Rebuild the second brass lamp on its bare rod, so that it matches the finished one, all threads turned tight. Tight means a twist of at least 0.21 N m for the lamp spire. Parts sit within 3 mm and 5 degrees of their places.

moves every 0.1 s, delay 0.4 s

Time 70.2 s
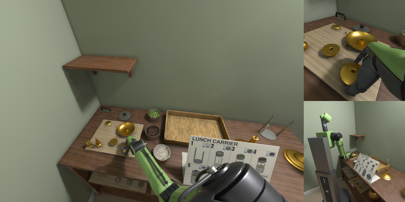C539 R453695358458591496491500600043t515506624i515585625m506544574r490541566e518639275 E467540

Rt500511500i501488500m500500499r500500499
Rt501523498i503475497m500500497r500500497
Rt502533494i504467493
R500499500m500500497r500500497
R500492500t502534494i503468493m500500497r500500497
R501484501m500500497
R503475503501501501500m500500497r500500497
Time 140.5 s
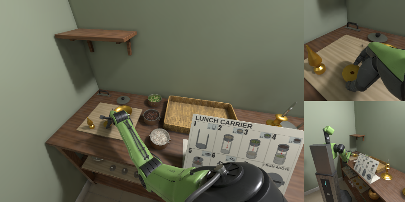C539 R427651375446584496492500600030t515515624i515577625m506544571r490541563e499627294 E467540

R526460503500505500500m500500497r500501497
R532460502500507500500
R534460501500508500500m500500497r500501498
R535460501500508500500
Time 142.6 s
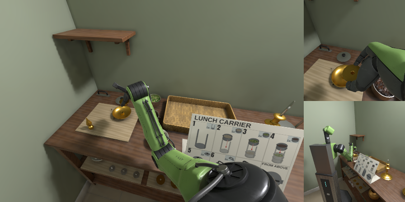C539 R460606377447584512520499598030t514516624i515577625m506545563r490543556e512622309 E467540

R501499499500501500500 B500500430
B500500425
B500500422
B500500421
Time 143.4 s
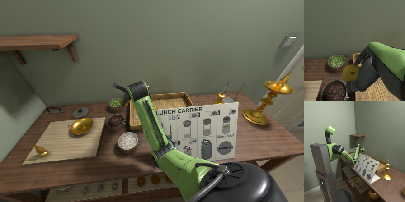C539 R461606377447584512521499598030t514516624i515577625m506545563r490543556e514622308 E467540

R500499499500500500500 B500500439
B500500447
B500500456
R499499499 B500500466
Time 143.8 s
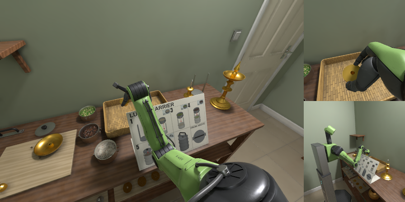C539 R461606377447584512521499598030t514516624i515577625m506545563r490543556e513622309 E467540

B500500477
B500500488
R499499500
hold
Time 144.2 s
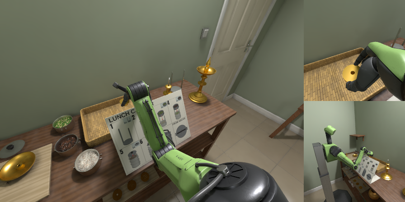C539 R461606377447584512521499598030t514516624i515577625m506545563r490543556e512622309 E467540

hold
R500499499
hold
R500499499500500500500
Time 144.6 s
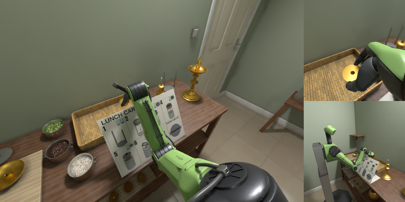C539 R460606377447584512521499598030t514516624i515577625m506545563r490543556e511622309 E467540

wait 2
R507495506500503500500
R515491513500506500500
R523487521500510500500
R530483527500512500500
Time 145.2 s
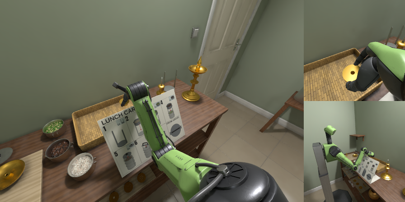C539 R460606377447584512521499598030t514516624i515577625m506545563r490543556e511622309 E467540

R534481530500514500500
R536480530500514500500
R537480530501514499500
R538480530501513499500
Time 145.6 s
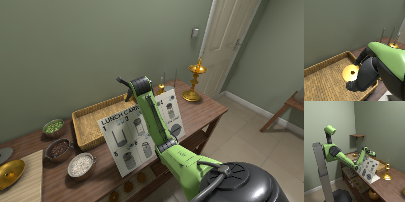C539 R469601386449584519534500594030t514516624i515577625m506545563r490543556e516617316 E467540

R538480529500513500500
R539480528500513500500
R540480528501512500500
R540482527501511499500
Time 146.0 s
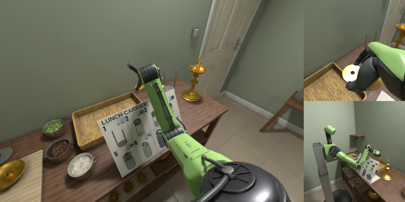C539 R483594398454584528550499587030t514516624i515577625m506545563r490543556e522611323 E467540

R539488526500510499500
R537493524500509500500
R529499518501507500500
R520502511501505500500
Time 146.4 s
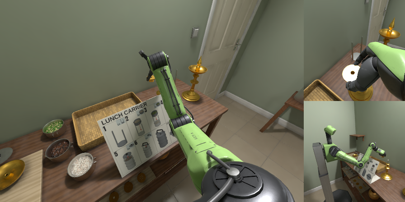C539 R502585412460584536566499575030t514516624i515577625m506545563r490543556e531599332 E467540

R510503505
hold
hold
hold
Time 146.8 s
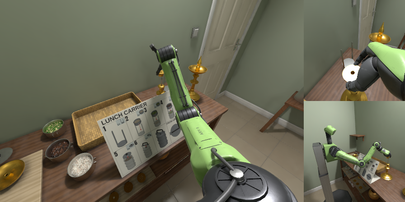C539 R514584421464584540574499567030t514516624i515577625m506545563r490543556e536594334 E467540

hold
hold
R500498498
hold
hold
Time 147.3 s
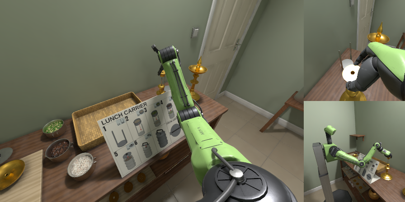C539 R515584421465584541574499567030t514516624i515577625m506545563r490543556e537594334 E467540

hold
R499502500501501501500
R498505500
R498507499501501501500
R499506499
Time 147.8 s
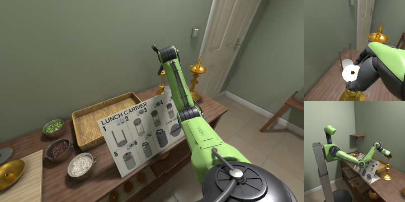C539 R515584421465584541574499567030t514516624i515577625m506545563r490543556e537594334 E467540

R499506499
R499506499
R499510499
R500515500500501500500
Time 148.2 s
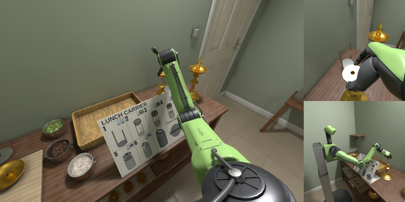C539 R514587421464583542575499566030t514516624i515577625m506545563r490543556e538596333 E467540

R500519500
R500520499
R500518499
R500514499
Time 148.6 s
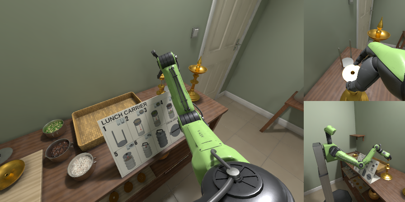C539 R514592421464583542576499565030t514516624i515577625m506545563r490543556e538599332 E467540

R499510499
R499507499
R500503500
hold
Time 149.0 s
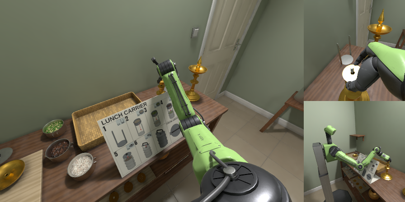C539 R514600421465583543576499565030t514516624i515577625m506545563r490543556e540603329 E467540

hold
hold
hold
R500500499t501511499i501489499
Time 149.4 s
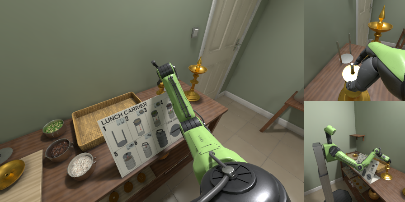C539 R514602421464583543576499565030t514516624i515577625m506545563r490543556e540604328 E467540

Rt499500500i500499500
Rt500498500i500501500
Rt500497500i500502500
Rt500497500i500503500
Rt500493500i500508500m500499503r500499502
Rt500494500i500507500m500499507r500499505
Rt501496500m500498508r500499505
Ri501501500m500499507r500499505
Rm500500505r500499505
Rr500499504
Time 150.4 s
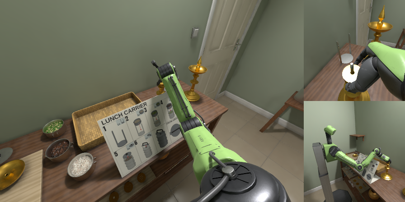C539 R514602421464583543576499565040t514509624i514584626m506544564r490543557e540604328 E467540

Rr500499503
Rr500499502
hold
hold
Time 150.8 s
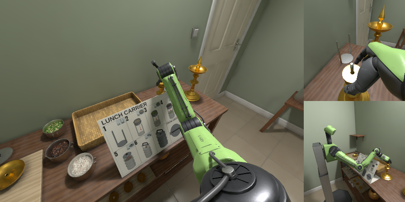C539 R514602421464583543576499565043t515507624i515587626m506543573r490542562e540604328 E467540

hold
R499500500
hold
R499500501
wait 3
R504492494500502500500t500508500i500492500
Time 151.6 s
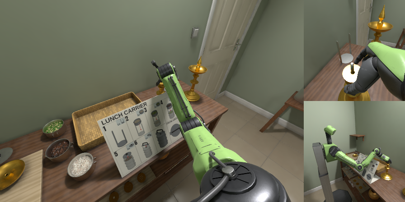C539 R514602421464583543576499565043t515507624i515586626m506544574r490540566e540604328 E467540

R508483489500503500500t500504500i500497500
R505474490t500514499i500487499m500500498r500500498
R497469495501498499500t500503500i500496500m500500501r500500501
R482469501500492498500t500503500i500496500m500500501r500500501
R466473505499487498500t500502500i500495500m500500501r500500501
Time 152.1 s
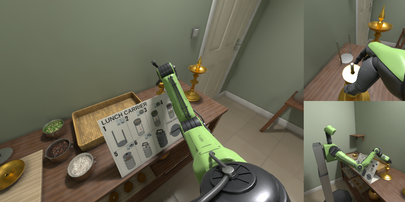C539 R515601420465583543576499564041t515508624i515585626m506544574r490540566e541604328 E467540

R454482506498484498500t500513498i501485497m500500497r500500497
R448492504497483498500t500502500i500498500m499500500r500500499
R446498501496483498500t500498500i500505500m500500501
R446500500497483498500m500500502r500500502
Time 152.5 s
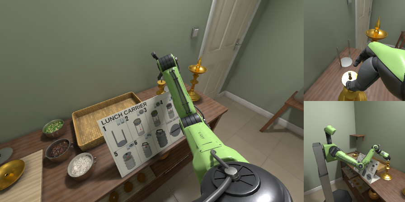C539 R511588419464584541572498569029t515516624i515577626m506544574r490540566e534597333 E467540

R445500499498483498500
R445500498498484498500
R445501497499484498500
R446501497500484498500
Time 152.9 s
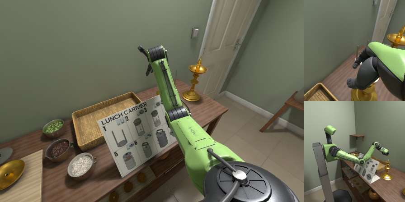C539 R489585419458587527553500585024t515520624i516573625m506544574r490540565e519592335 E467540

R448501496500485498500
R452500495500487498500
R462500495500490499500
R474500496501493499500
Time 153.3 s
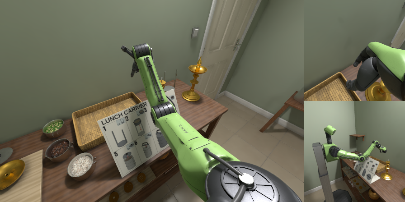C539 R465585418456589514530500595027t515518624i515576625m506544574r490540566e505586334 E467540

R487500498
hold
hold
hold
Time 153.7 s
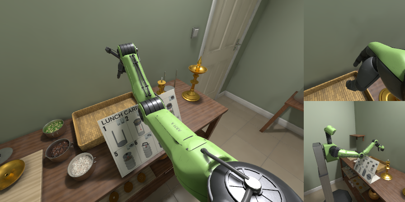C539 R449586416457590506514500599027t515518624i515576625m506544574r490540566e497581333 E467540

R499500500500500500500 B500500506
B500500518
B500500531
R498500499 B500500543
